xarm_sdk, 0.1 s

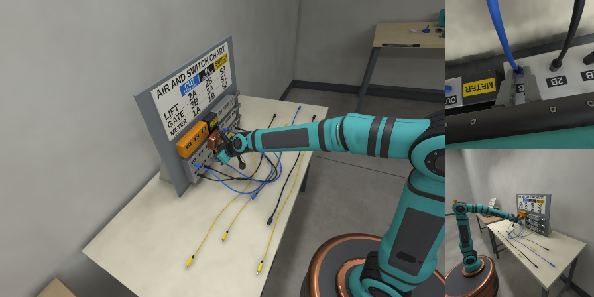R 774 -226 74, 74 -12 -66, 16 99 0, 13. Camera 409 413 756, 34 -68 -65, -93 -34 -13
arm.set_servo_cartesian([774.2, -225.7, 73.9, 180.0, 48.7, 170.6])
arm.set_gripper_position(103)

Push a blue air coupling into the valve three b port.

arm.set_servo_cartesian([782.5, -227.5, 73.7, 179.9, 49.0, 170.6])
arm.set_gripper_position(0)
